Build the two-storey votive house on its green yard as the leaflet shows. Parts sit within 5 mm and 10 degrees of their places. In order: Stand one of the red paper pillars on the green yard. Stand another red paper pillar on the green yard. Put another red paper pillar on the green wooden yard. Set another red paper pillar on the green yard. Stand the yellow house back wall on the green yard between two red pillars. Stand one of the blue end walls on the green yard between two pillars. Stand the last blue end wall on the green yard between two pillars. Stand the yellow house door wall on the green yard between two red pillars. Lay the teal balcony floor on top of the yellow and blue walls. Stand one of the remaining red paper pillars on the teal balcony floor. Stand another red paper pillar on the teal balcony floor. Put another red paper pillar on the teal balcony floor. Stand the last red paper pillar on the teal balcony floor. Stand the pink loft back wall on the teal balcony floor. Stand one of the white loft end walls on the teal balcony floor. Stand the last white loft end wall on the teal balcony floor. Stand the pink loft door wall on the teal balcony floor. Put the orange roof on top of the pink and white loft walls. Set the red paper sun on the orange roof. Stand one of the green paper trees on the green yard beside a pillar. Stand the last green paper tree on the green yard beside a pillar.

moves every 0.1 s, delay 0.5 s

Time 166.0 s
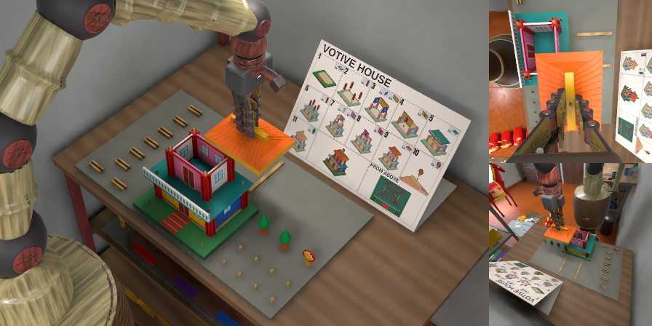C548 R499785534501600501567499574013e436660470

R491519499
R497512499
R500504498
R500500498
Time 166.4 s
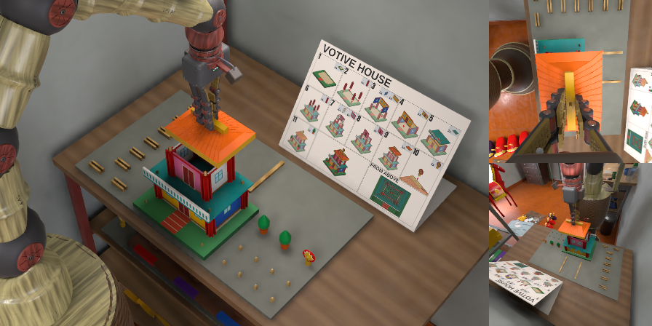C548 R479782537500600501567499574013e425656467

hold
hold
hold
hold
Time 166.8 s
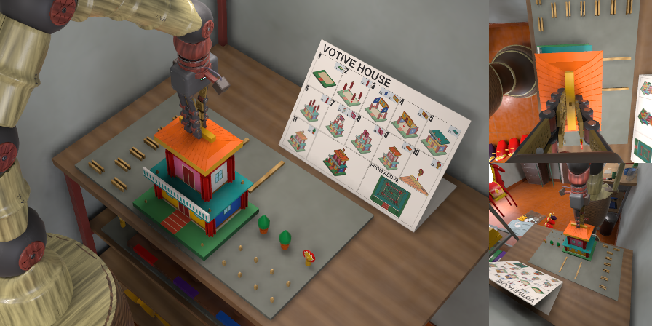C548 R474790537499600500567500574013e426658469

R501498498
R502498497
hold
hold
hold
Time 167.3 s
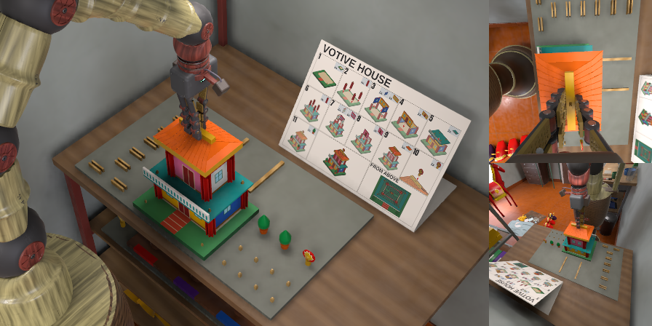C548 R474790537499600501567500574013e426658469

R500504499
R500509498
R500511498
R501510499500500500500
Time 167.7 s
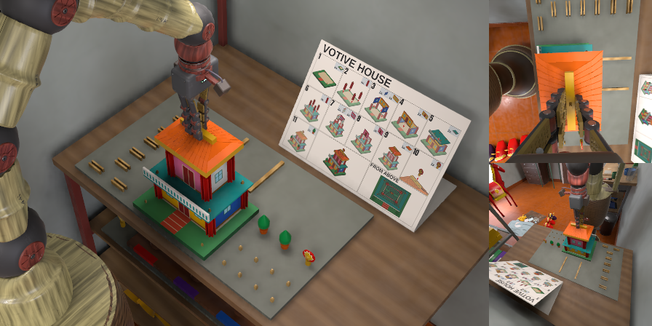C548 R475790537499600501567500574013e426658469

R500509499
R500508498
R500504498
hold
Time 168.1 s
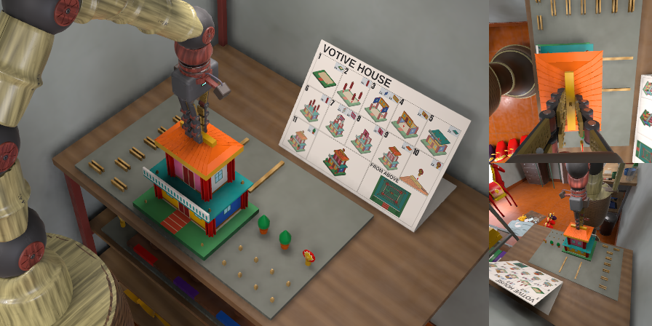C548 R475794537499600500567500574013e427659470

hold
R500500498500500500512
hold
hold
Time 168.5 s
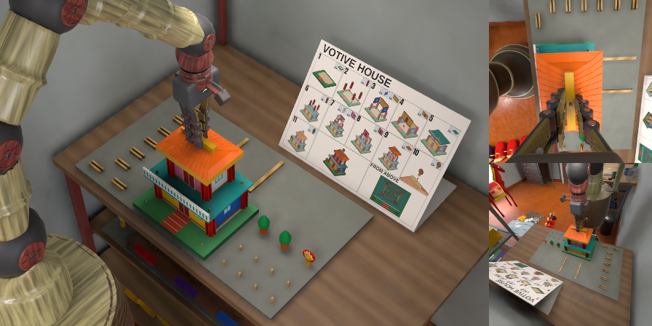C548 R475797537499600500567500574014e428660472

hold
hold
R500498499
R500494499
R500487499
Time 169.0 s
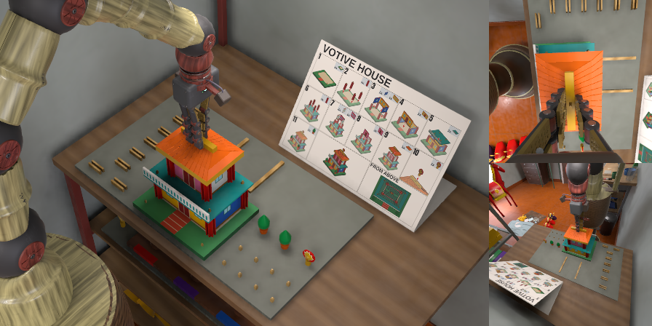C548 R475797537499600500567500574015e428660472

R502478497
R506471494
R513474489500500500494
R521486484
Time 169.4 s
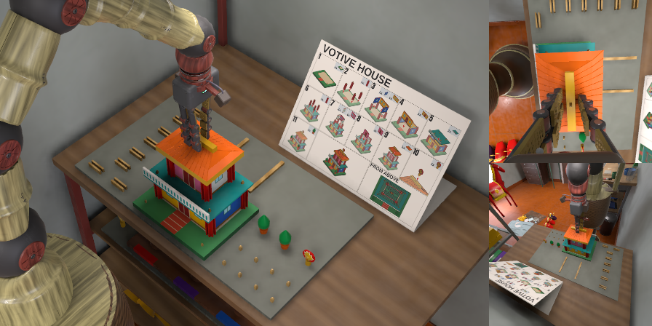C548 R475798537499600500567500574026e428660472

R528501479
R533511477
R537519473
R542524467
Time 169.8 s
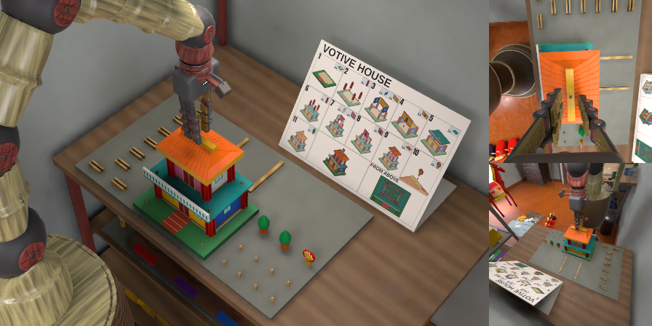C548 R476790536499600500567500574026e426657468

R547526463
R550526463
R550527464500500498500
R549528464
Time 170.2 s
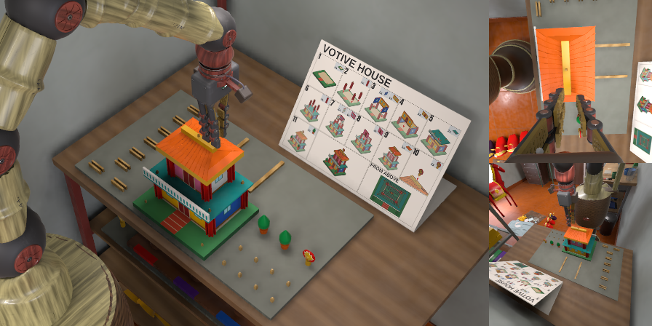C548 R489790527499600500567501574020e433659466

R547529464
R545533466
R538539471
R528546479
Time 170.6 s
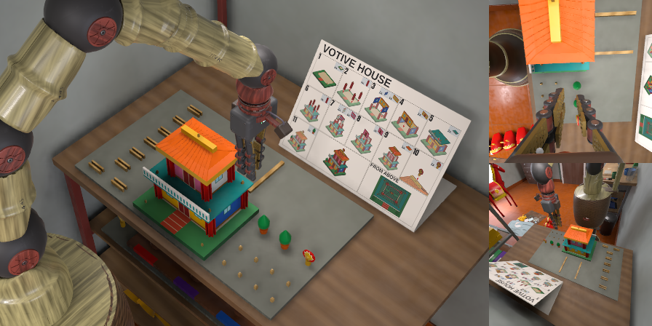C548 R507800514498600500567501574020e443663466

R517547487
R507541494
R501530498
R498519500
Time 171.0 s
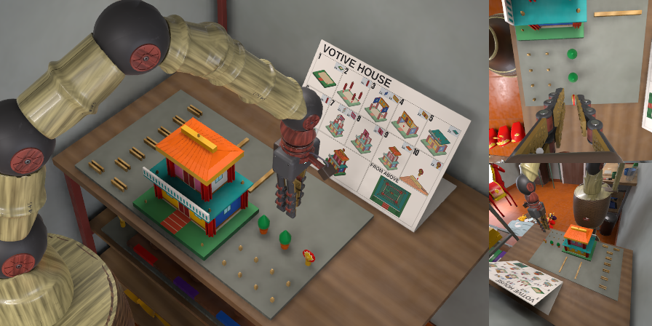C548 R528813499499600500567500574020e460673464

R499509501
hold
hold
hold
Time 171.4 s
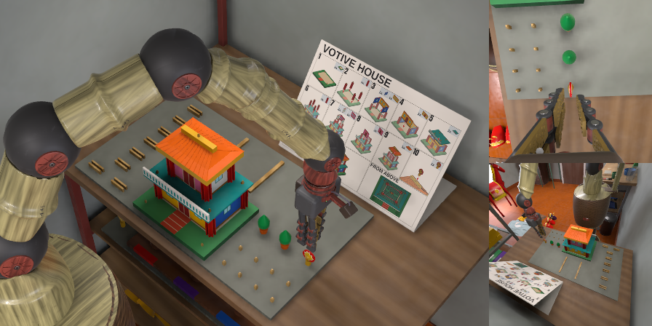C548 R537835492499600500567501574020e474688465

hold
hold
R497498501
hold
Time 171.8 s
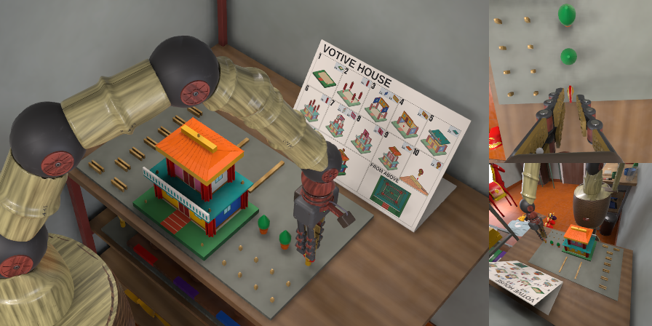C548 R537839493500600500567500574020e475689466

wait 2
R498502499
R498507499
R499513500
R499515500
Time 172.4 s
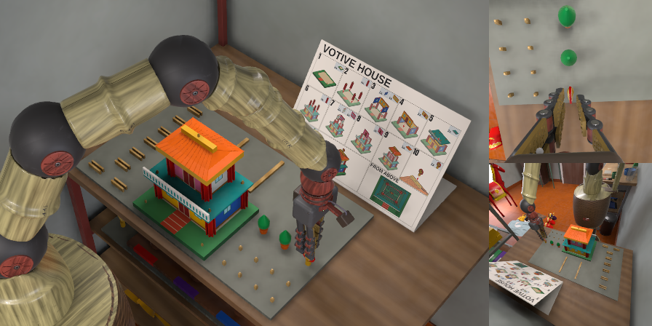C548 R536839493500600500567500574020e474689466

R498513500
R498508500501501499480
R499503500
R499501499500500500500
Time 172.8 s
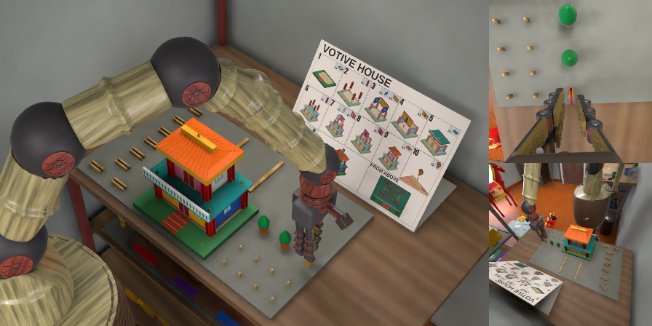C548 R536842493500600500567500574020e476691466

hold
hold
hold
hold
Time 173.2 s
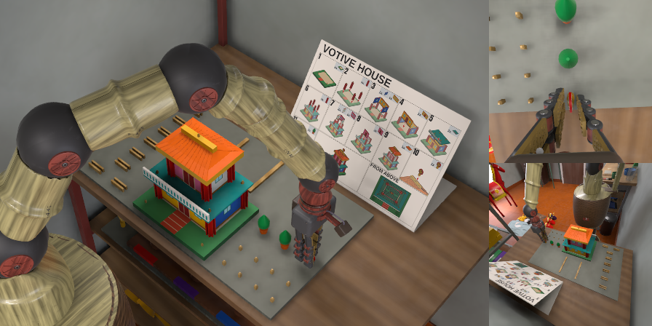C548 R536847493501600501568499574020e477694467

hold
hold
R499491500
R498481500
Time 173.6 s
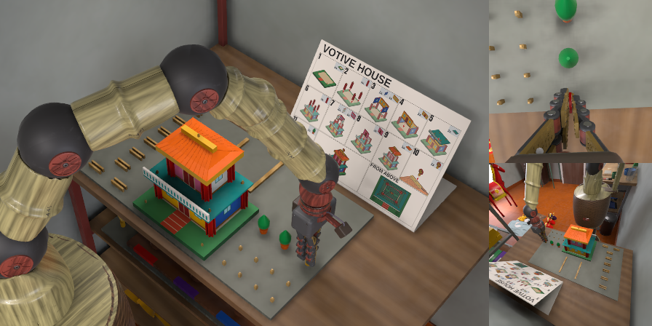C548 R536847493500600500567500574004e478695467

R496465502
R491453505
R482445512
R472444519
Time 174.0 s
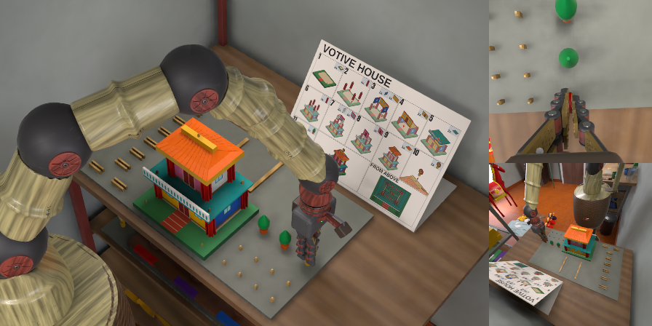C548 R536847493500600500567500574003e478695467

R463449526
R457455530
R454459532
R454460532500500502500
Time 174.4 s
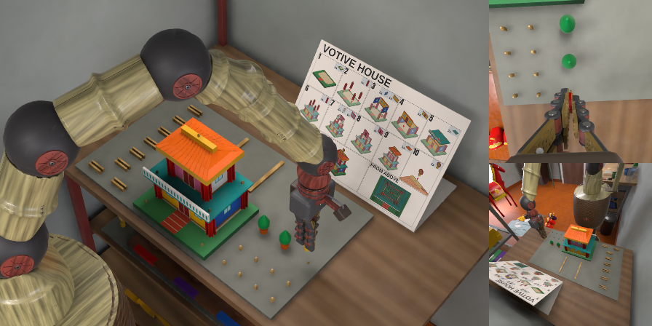C548 R533829495501600501567499574003e468682465

R453460532
R453460532
R454460532
R455461531
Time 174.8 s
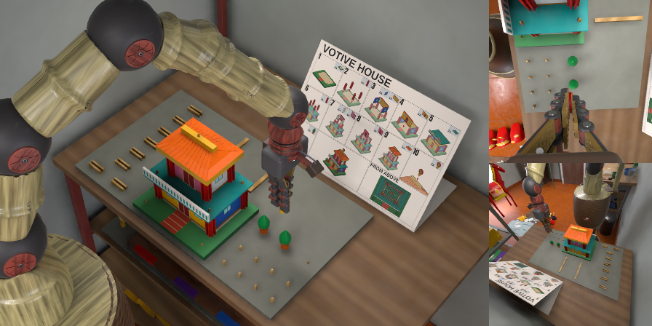C548 R518811506501600500567499574003e455671466

R460464529
R464469525500500502500
R471476520
R476484516
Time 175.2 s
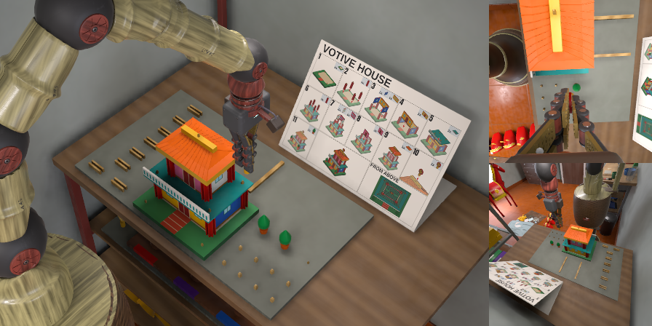C548 R499795520501600500567499574003e438661465

R481499512
R485510509
R492515505
R497511501
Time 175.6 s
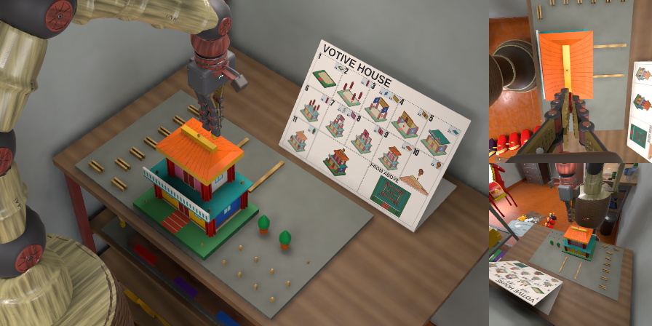C548 R481779533500600500567500574003e425655464

R500506498
hold
R500498498
hold
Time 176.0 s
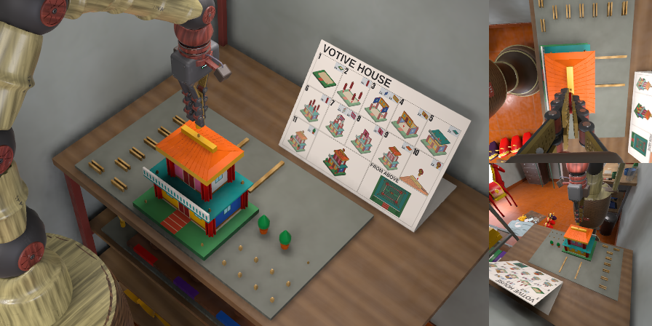C548 R475781537499600500567501574003e423655465

hold
hold
hold
hold
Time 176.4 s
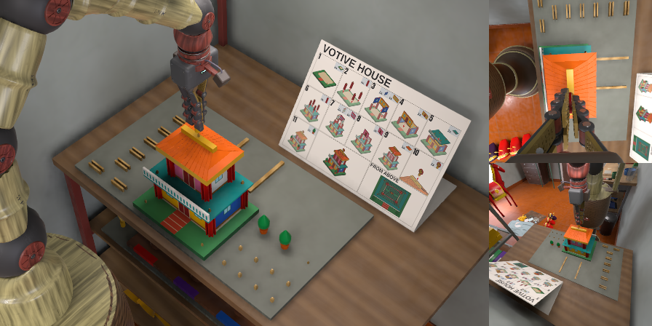C548 R474784537499600500567501574003e424656467

R501499497
hold
R501498497
R501498498
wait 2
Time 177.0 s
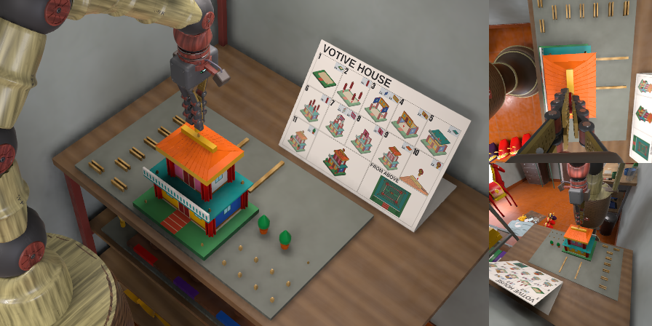C548 R474784537499600500567501574003e424656467

R500501499
R500503499
R500506498
R500507498
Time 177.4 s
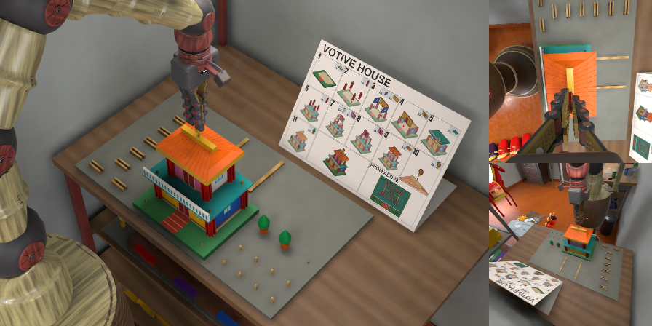C548 R475784537499600500567501574003e424656467

R500507498
R500505499
R500503498
R500500498
hold
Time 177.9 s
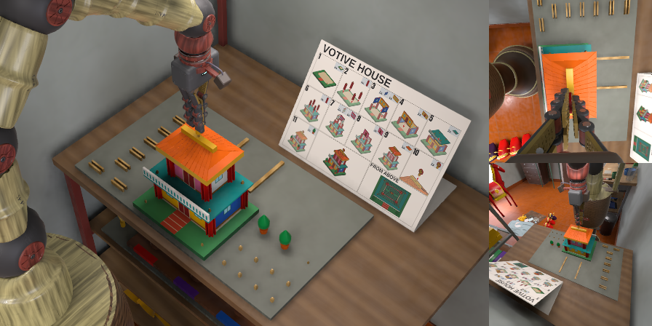C548 R475787537499600500567501574003e425657468

hold
R500499499500499500512
hold
hold
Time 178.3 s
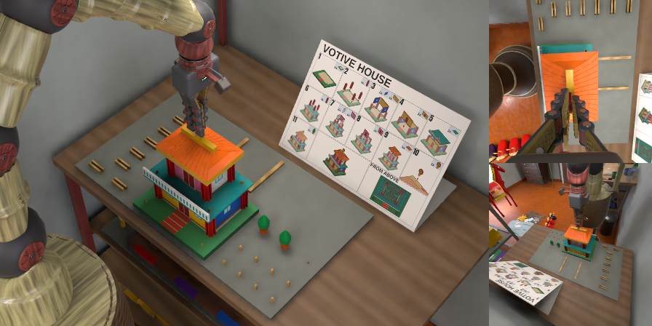C548 R475789537499600500567501574003e426657469

hold
hold
hold
hold
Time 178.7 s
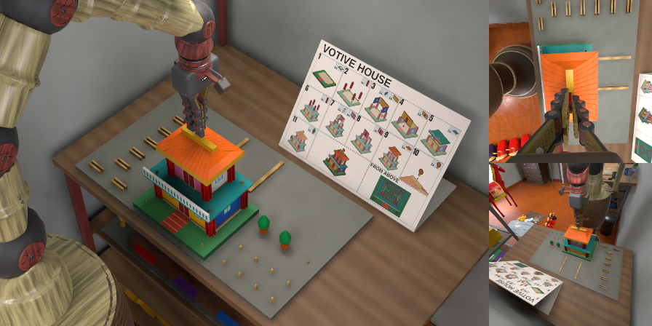C548 R475789537499600500567500574003e426657468

R500493498
R500486498
R501477498500501500500
R501469498500502500524
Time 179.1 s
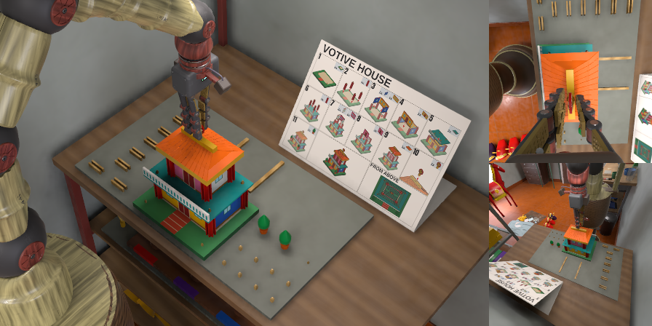C548 R475789537499600500567501574018e426657469

R505469496501504501500
R510476493501508502500
R514490490501512502500
R517503489502515502500
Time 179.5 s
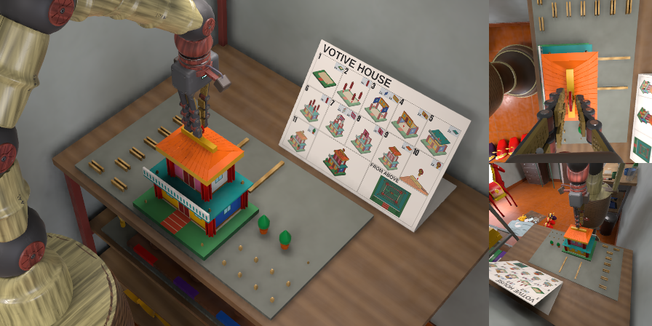C548 R475786537499600500567500574018e425657467

R520514487503518502500
R523520485503521502500
R526523483504524501500
R528525481505526501500
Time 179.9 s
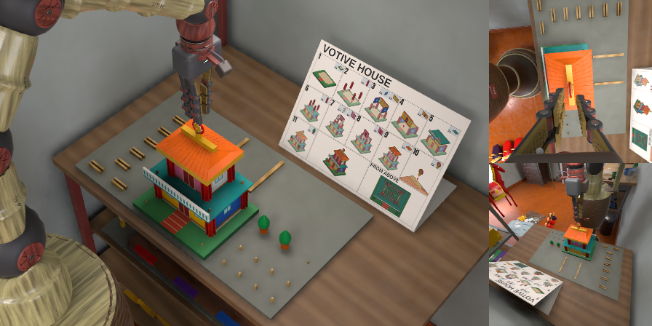C548 R477774535498600501573501568026e423653462

R529526480505526500500
R529526480504526500500
R528527481504526500500
R528527483505526499500
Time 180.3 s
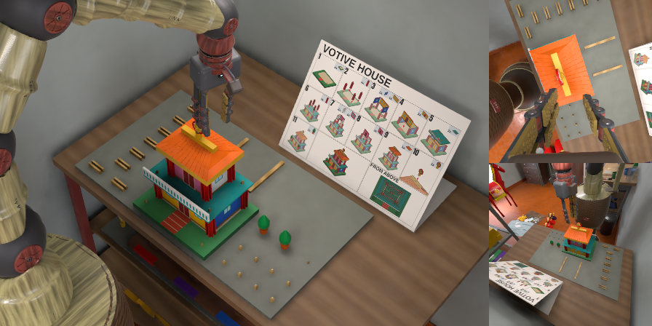C548 R485780531496600506587501549042e427655462

R525535484504523498500
R521543486503520498500
R514550490502514498500
R508552495501507498500
